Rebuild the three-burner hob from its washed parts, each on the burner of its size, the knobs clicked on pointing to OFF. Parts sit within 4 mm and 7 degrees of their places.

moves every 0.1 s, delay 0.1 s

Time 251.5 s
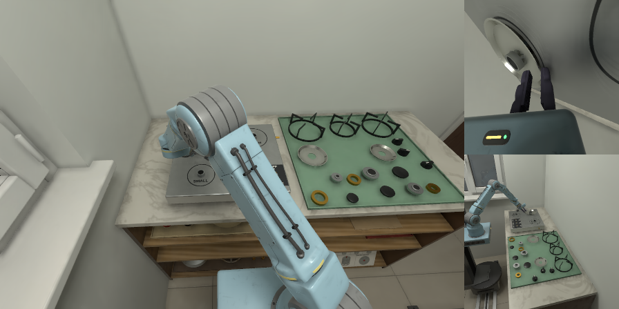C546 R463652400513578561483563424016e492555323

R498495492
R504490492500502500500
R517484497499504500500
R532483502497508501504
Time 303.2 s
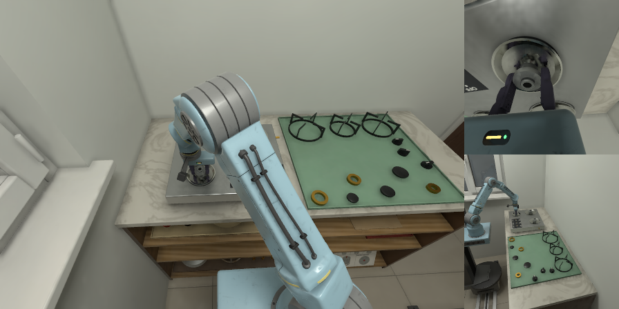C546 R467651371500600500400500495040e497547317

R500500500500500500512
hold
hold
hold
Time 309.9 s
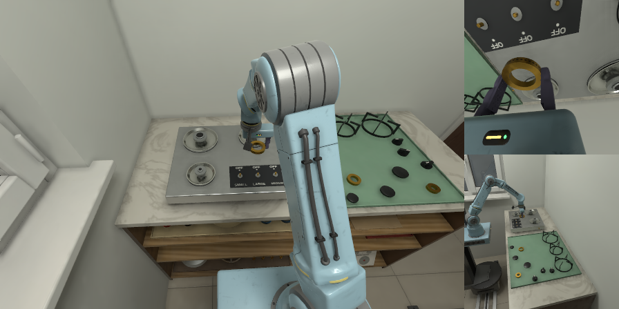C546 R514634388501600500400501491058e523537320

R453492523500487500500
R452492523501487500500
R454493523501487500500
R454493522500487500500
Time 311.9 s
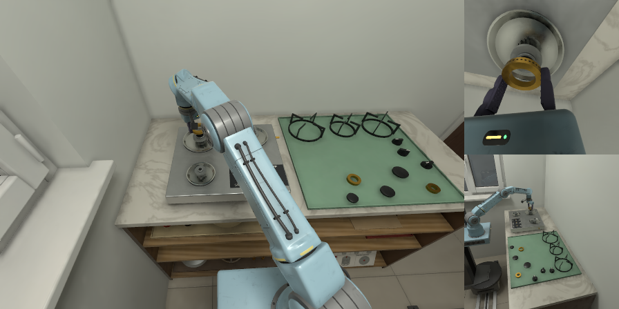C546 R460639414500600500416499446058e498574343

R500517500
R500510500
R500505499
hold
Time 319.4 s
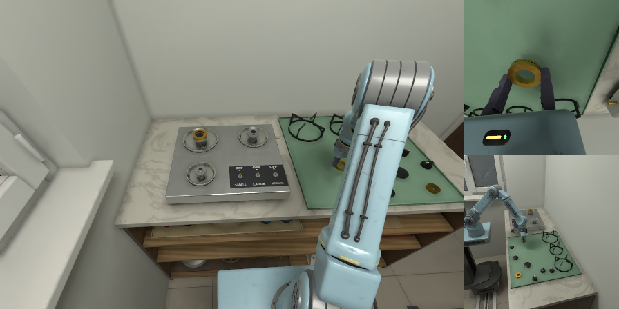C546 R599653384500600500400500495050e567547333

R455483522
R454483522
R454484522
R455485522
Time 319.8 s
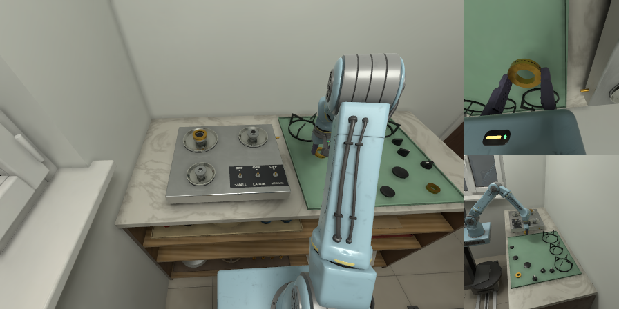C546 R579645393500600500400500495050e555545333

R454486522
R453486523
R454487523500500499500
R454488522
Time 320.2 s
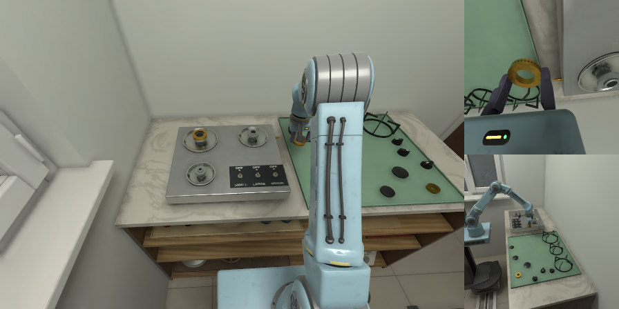C546 R559639403500600500400500495050e544546335

R453488522
R453488523
R454490523
R455492522
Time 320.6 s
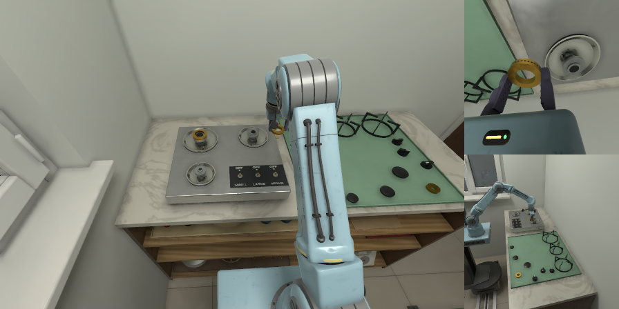C546 R538633413501600500400501495050e534550338

R458493520
R468497515
R479500510
R490501505
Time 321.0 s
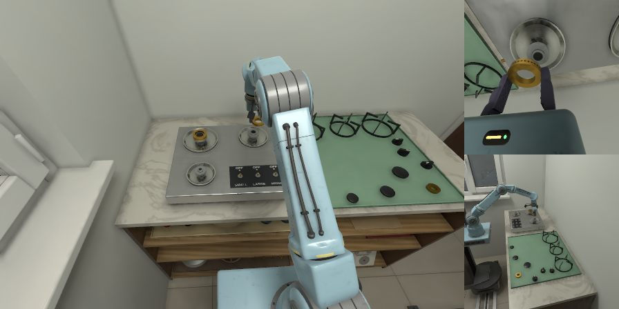C546 R520631421501600500400501495050e526557343

hold
hold
hold
R500506500
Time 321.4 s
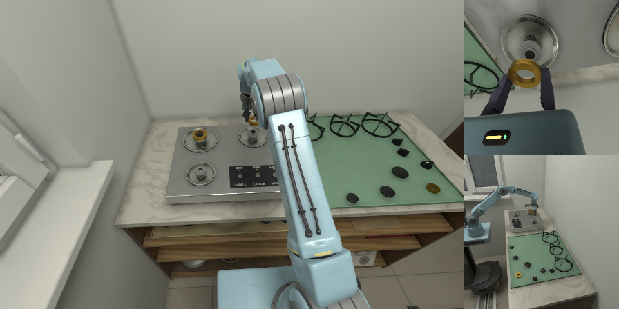C546 R518631423500600500400500495050e525559344

R500513500
R500521501
R501524501
R501523500e495509505
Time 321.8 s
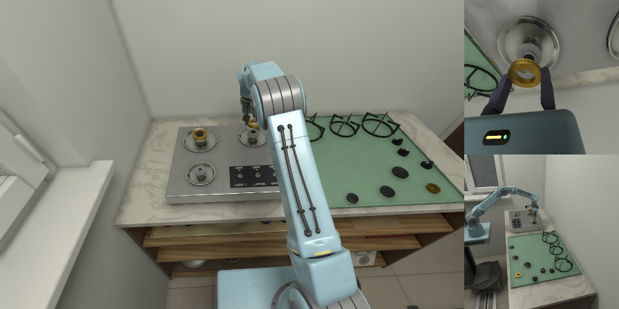C546 R517636423500600500400500495050e524561345

R500518500
R499513499
R499509500
R499504500
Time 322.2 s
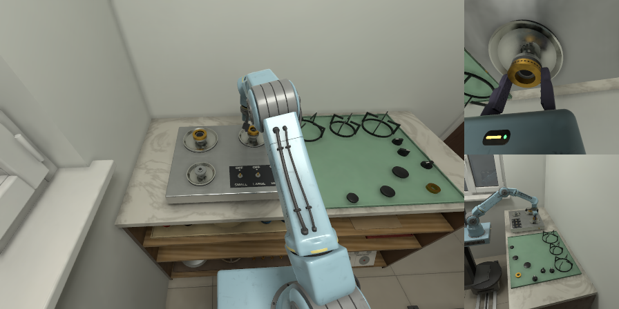C546 R518645423500600500400500495050e523564347

R500501500
hold
hold
R500501500500500500512
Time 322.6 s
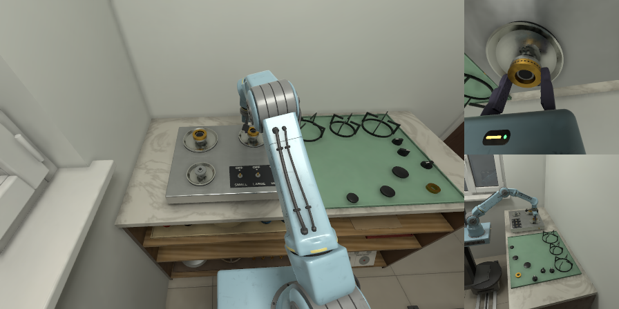C546 R517646423500600500400500495050e523564347

hold
hold
hold
R499496500
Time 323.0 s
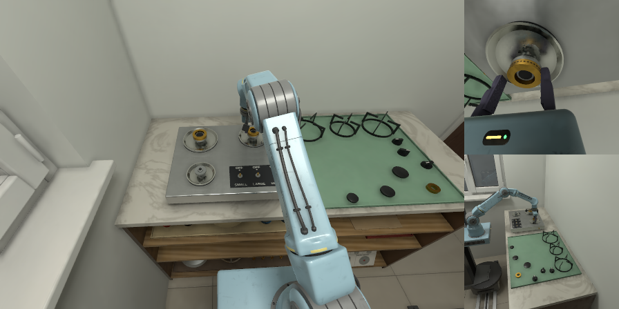C546 R517646423500600500400500495062e523564347

R498490500
R505486497
R519486493
R534489489500500500491
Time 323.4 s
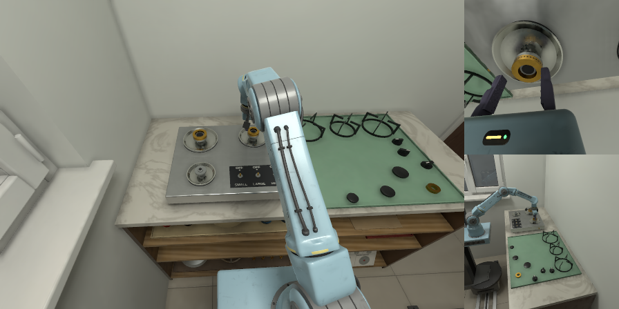C546 R519642422500600500400500495062e523562346

R545493486
R550497483
R553499482
R553501482
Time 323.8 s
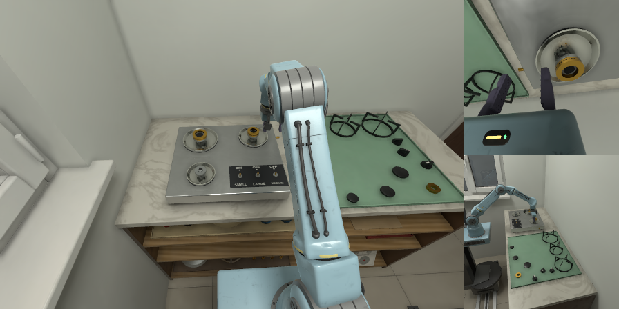C546 R542639414500600501400500495053e535553341

R553502482
R552502482
R552503482
R552504483
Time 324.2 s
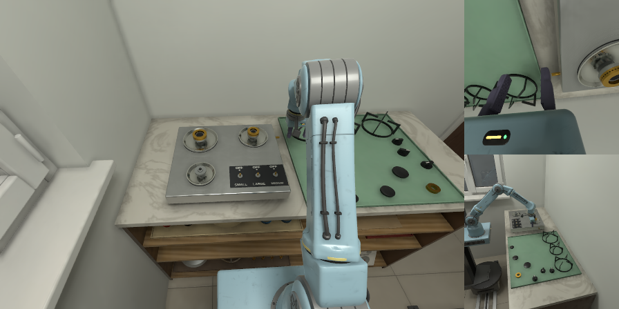C546 R562640407500600501400500495053e544549339

R553504482
R553505482
R552505482
R552505483
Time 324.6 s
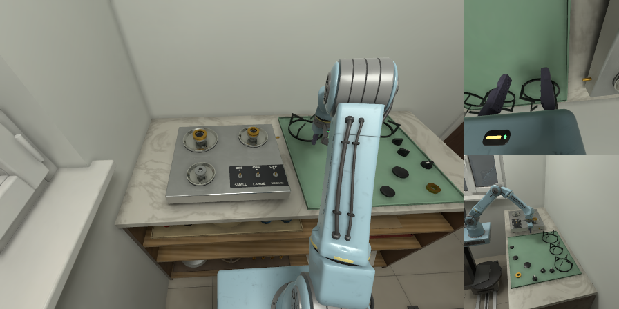C546 R586642400500600501400500495053e557548336

R553505482
R553506482
R552506482500500501500
R551506483e528509498
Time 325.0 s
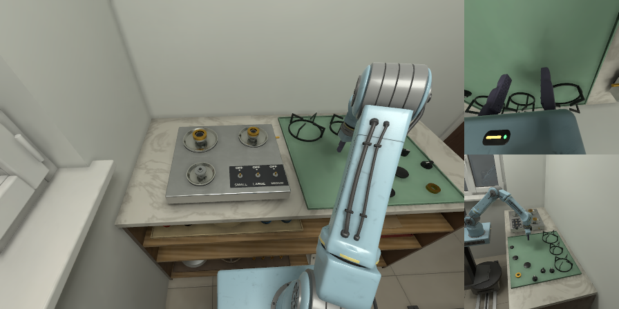C546 R609644392500600500400500495053e570549334

R552506483
R552507483
R553507482
R552507482
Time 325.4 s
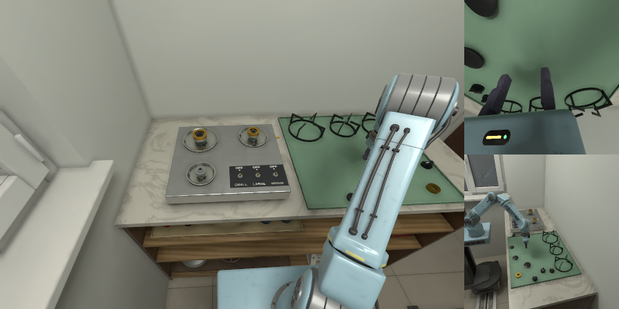C546 R632647384500600500400500495053e583553333

R552507483
R552508483
R551509483
R552509483
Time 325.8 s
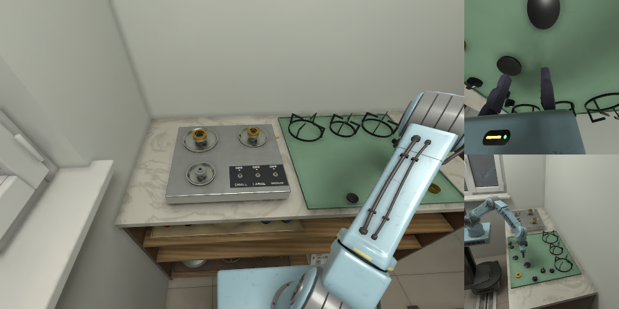C546 R655651376500600500400500495053e598561330

R553509482
R551510482
R548510484
R541510487
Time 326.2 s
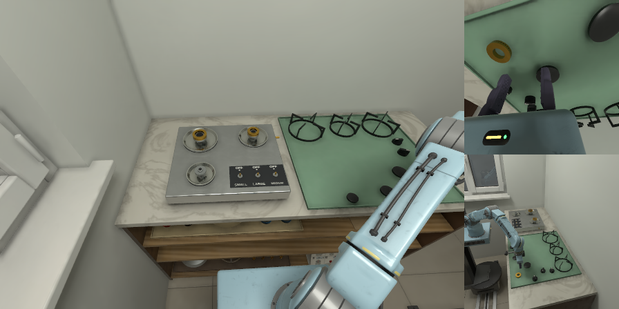C546 R680655368500600500400500495053e616578325

R530509490
R517507494
hold
hold
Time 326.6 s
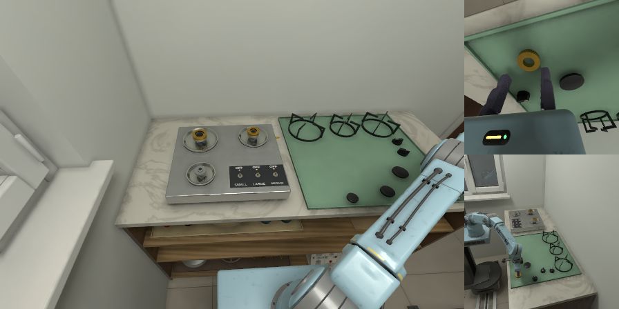C546 R689658365500600500400500495053e622586323

hold
R500500500
R500503500
R500509500
R500515500
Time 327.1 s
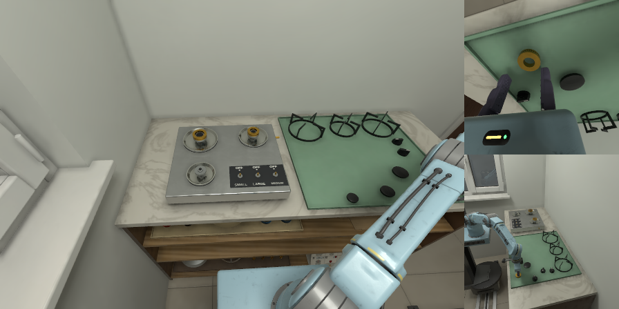C546 R689659365500600500400500495053e622587324

R500519500
R500517500
R500513500
R500508500500500500460
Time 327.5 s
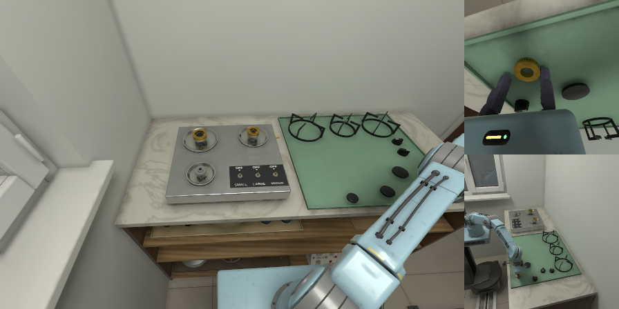C546 R689666365500600500400500495053e623589324

R502504500500500500460
R502501501500500500460
R501500500500500500460
R500499500500500500490
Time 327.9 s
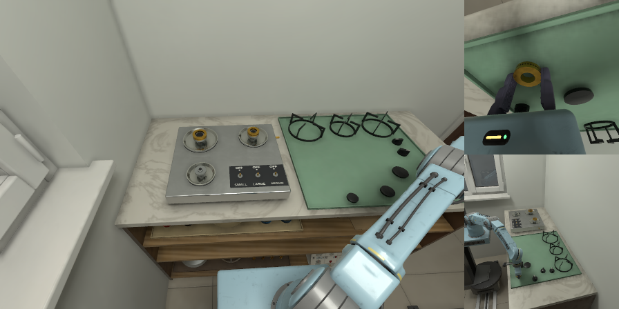C546 R690668365500600500400500495041e624592324

R500499500500500500490
R500500500500500500490
R500500500
hold
hold
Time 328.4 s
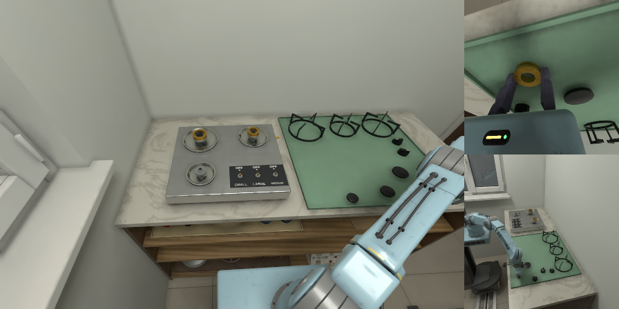C546 R690668365500600500400500495041e624592324

R500494500
R498488500
R488483500
R475482501
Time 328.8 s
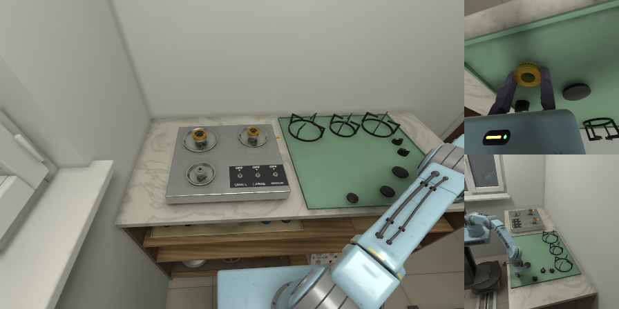C546 R689665365500600500400500495041e623590324

R461482502
R452484501
R448486501
R447488501e464462504
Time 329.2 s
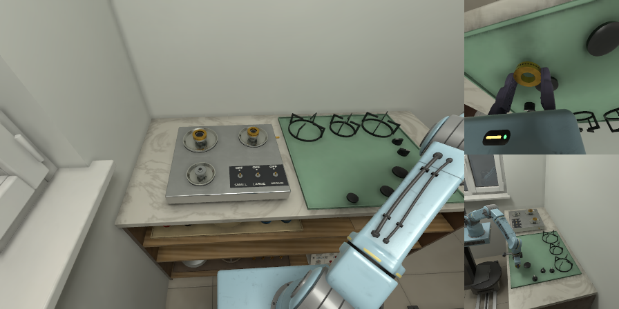C546 R671657365500600501400500495041e613571325

R447489501
R447489501
R447490501
R447491502
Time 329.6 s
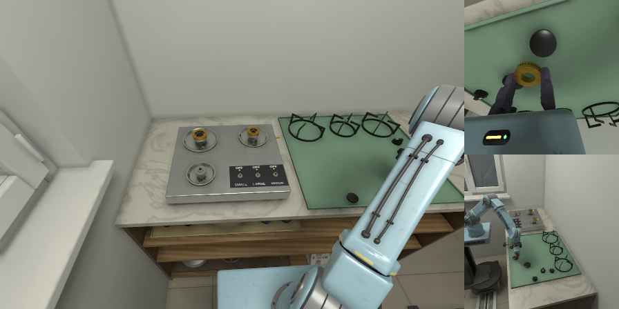C546 R647653366500600500400500495041e597556325

R447492502
R447492501
R446492501
R447492502
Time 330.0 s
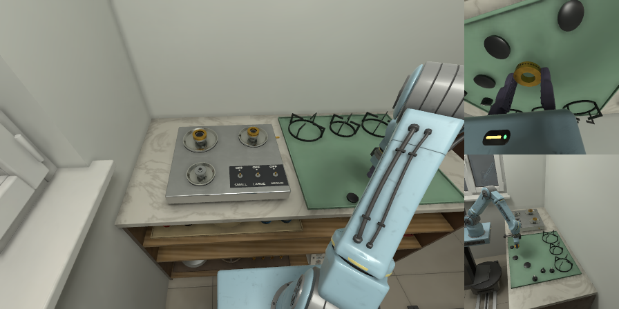C546 R624649366500600500400500495041e583545324

R447492502
R447492501
R446492501
R447493501
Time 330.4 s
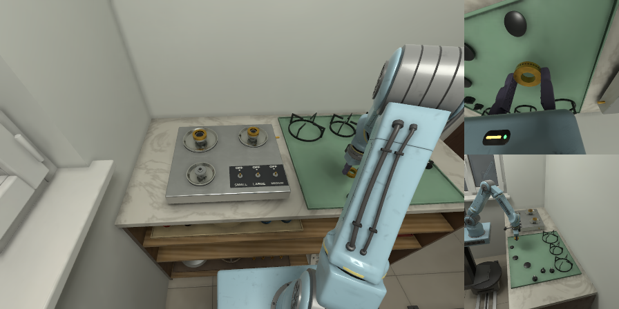C546 R600646367500600500400500495041e568537321

R447494502
R447493502
R447493501
R447494501
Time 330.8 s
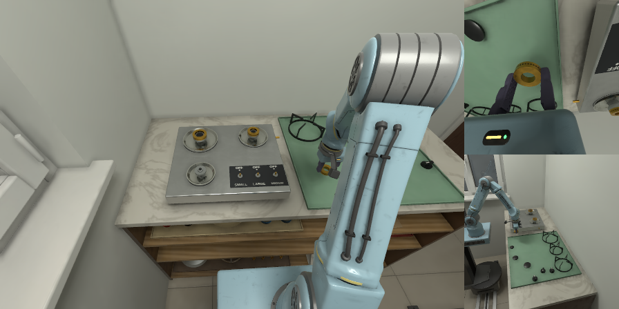C546 R576643368500600500400500495041e555533317

R447494502
R447494502500500499500
R447494501
R446494502
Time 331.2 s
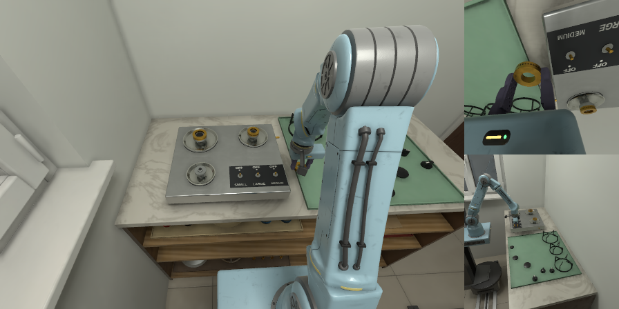C546 R550640368501600500400501495041e541530313

R447494502
R447495502
R447495502e474502497
R446495502
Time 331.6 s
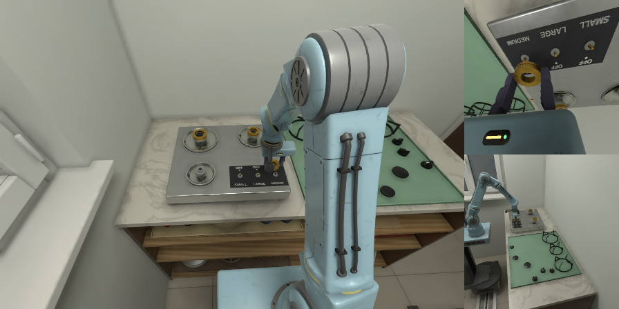C546 R529638369500600500400500495041e533530311

R446495501
R447495501
R447496502
R446496502
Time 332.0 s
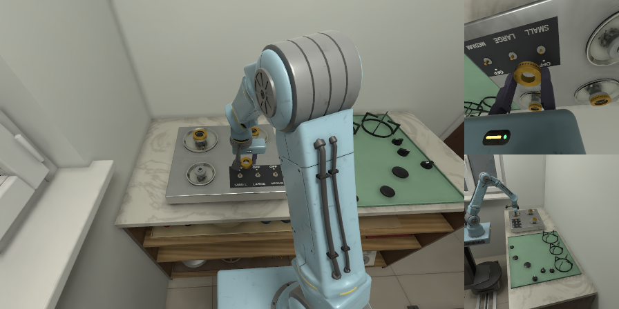C546 R502636370500600500400500495041e520532310

R446496502
R447497502
R449498502
R453499502
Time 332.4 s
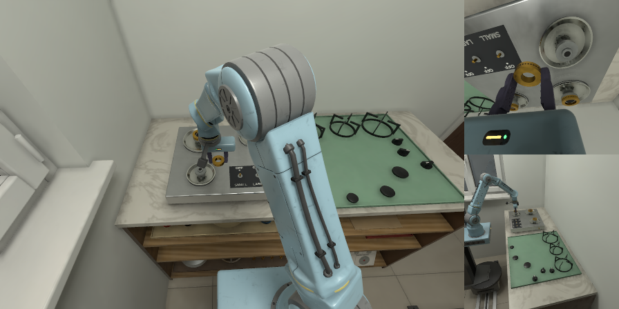C546 R481634370500600500400500495041e511535311

R463501501
R475502500
R488501500
hold
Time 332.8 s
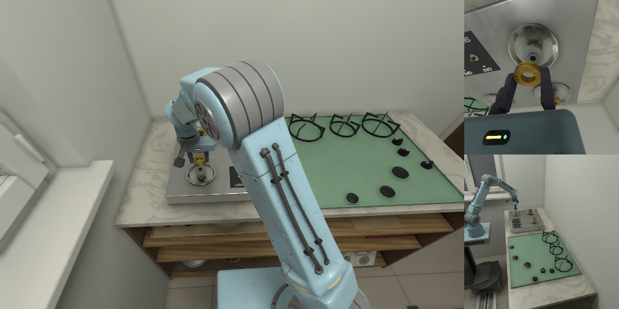C546 R467635371500600500400500495041e503540312

hold
R500500500
R500501500
R500508501
R501516501
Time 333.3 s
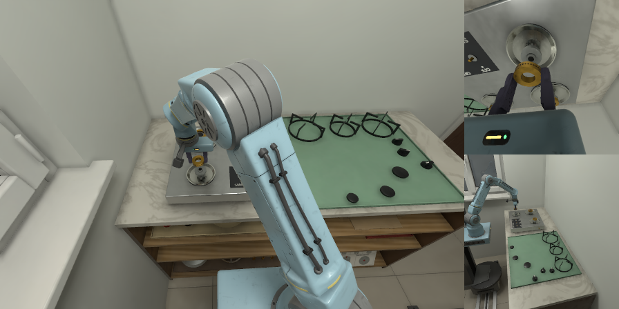C546 R466635371500600500400500495041e503540312

R501521501
R500522500
R500518500
R500511500
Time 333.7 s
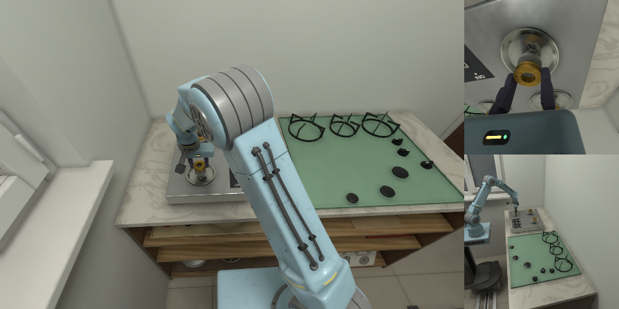C546 R466643371500600500400500495041e500543315

R500505500
hold
hold
R500501500500500500512
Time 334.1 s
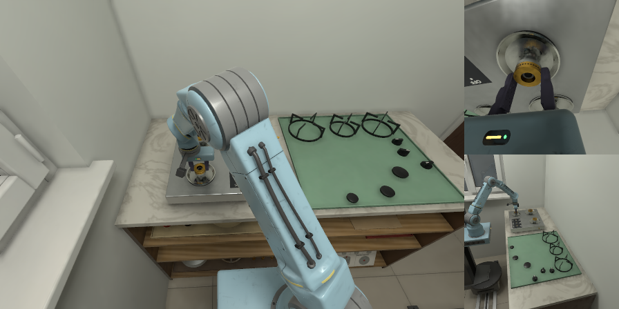C546 R466646371500600500400500495041e499545317

hold
hold
hold
R500496500
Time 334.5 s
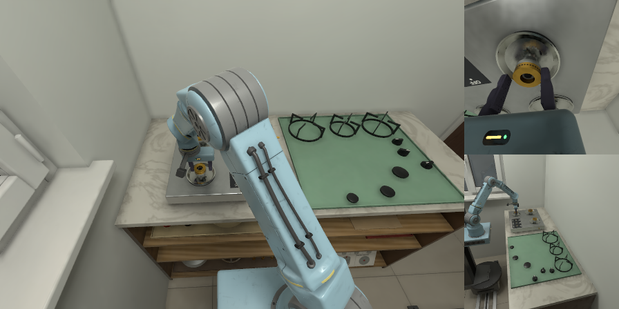C546 R466647371500600500400500495053e499545317

R499490500
R505486500
R518486501
R533489503500500500516
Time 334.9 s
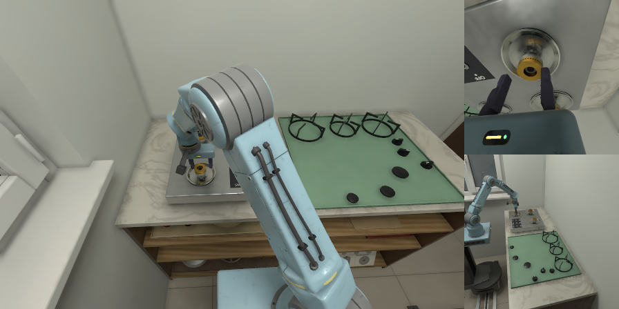C546 R468642371500600500400500495053e501543315

R546493503
R552496503
R554498503
R554500503
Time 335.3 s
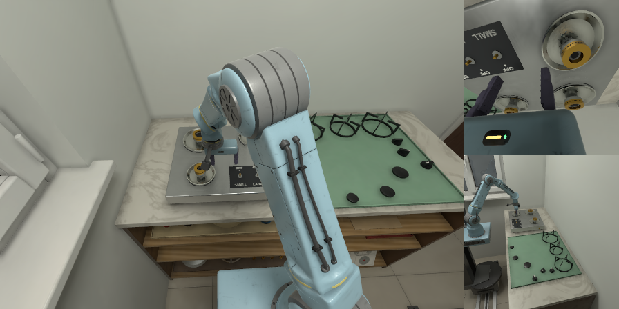C546 R488639372500600500400500495069e511537314

R554501504
R553502504
R553502503
R554503503
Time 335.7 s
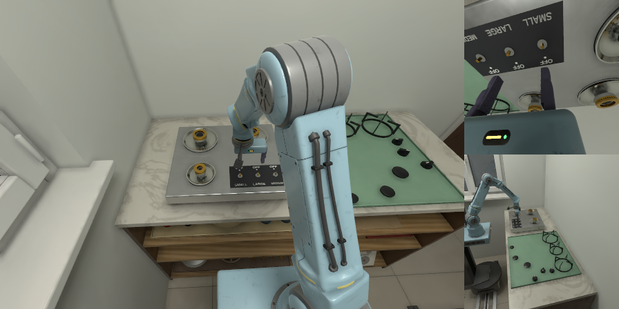C546 R512640374500600500400500495069e523534315

R554503504e521499505
R553503504
R553503503
R554504503
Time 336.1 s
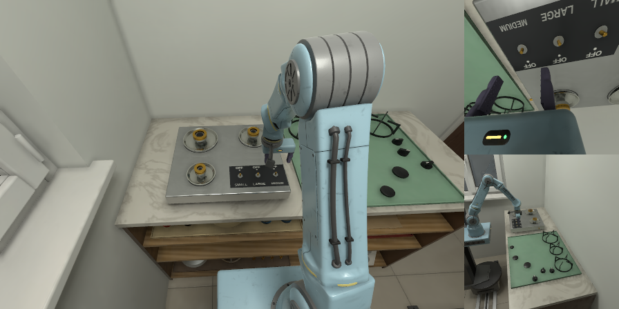C546 R536641376500600500400500495069e533533317

R553504504
R553504504
R553505503
R553505504
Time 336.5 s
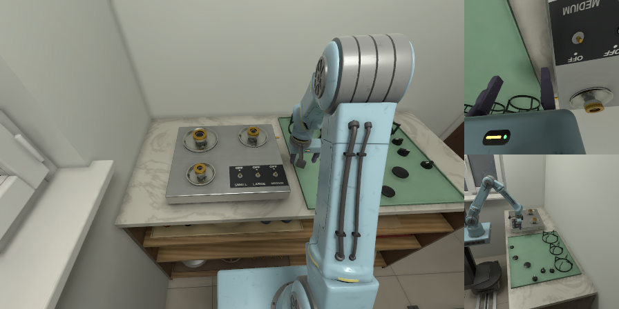C546 R563643377500600500400500495069e548535322

R554505504500500500500
R553505503
R553505504
R553505504
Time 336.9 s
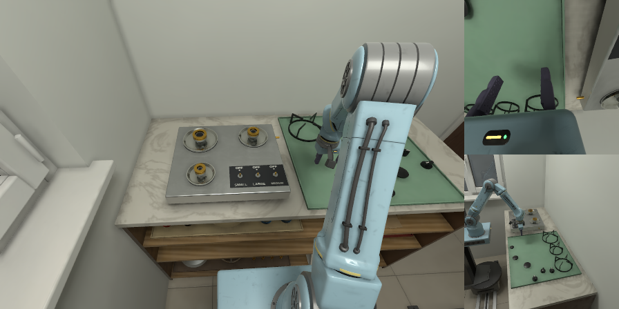C546 R584645379500600500400500495069e557538325

R553506504
R553506504500500500500
R554507504
R553507504
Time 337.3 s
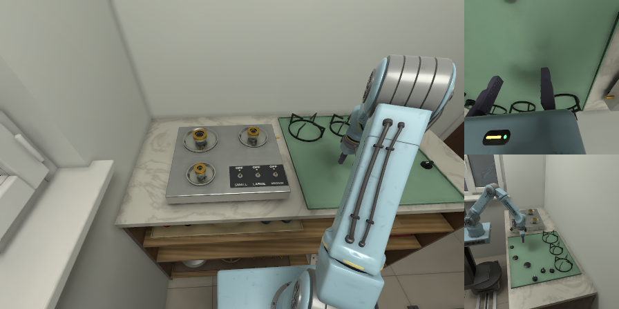C546 R607648381500600500400500495069e571544328

R554506503
R553506503
R553507504
R554508504
